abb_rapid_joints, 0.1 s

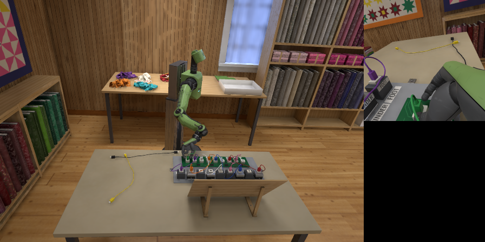R joints 20 62 60 -87 141, 367 -801 886, 31 -64 -70, -89 -46 3, 13, tips 15 27 124, 15 66 125, 7 44 71, -10 40 66. Torso joints 602. Base. Camera 789 -1918 1801, -35 81 -47, 90 42 6
MoveAbsJ [19.8,62.2,59.7,-86.8,141.0], vmax, fine, tool0;
g_MoveTo 13.1;
Set_thumb [14.9,26.9,124.2];
Set_index [14.8,65.8,125.4];
Set_middle [6.6,44.1,71.1];
Set_ring [-9.8,40.1,65.7];
Set_torso [601.8];
Set_base [0.0,0.0,0.0];

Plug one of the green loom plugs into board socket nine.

MoveAbsJ [16.8,63.9,66.9,-98.3,141.4], vmax, fine, tool0;
g_MoveTo 13.5;
Set_thumb [14.6,26.5,124.6];
Set_index [14.9,65.4,125.5];
Set_middle [6.6,44.2,72.9];
Set_ring [-9.8,40.3,65.5];
